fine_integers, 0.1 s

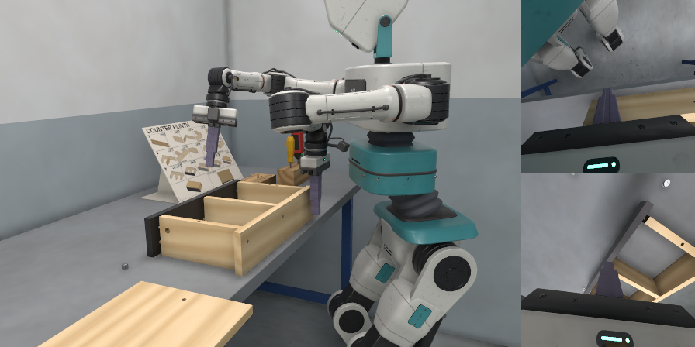R 556 -78 182, 16 25 -96, -98 17 -12, 0. L 252 -10 42, 1 1 -100, 50 86 1, 0. Base. Camera 481 1179 420, -6 -98 -21, -100 7 -3
55616,-7842,18179,-18491,21718,1190,0,25152,-1030,4190,8174,30266,126,0,0,0,0

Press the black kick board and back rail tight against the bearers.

54371,-12664,18399,-21588,19502,580,0,25184,-1093,4234,8151,30323,12,45,0,-1,0
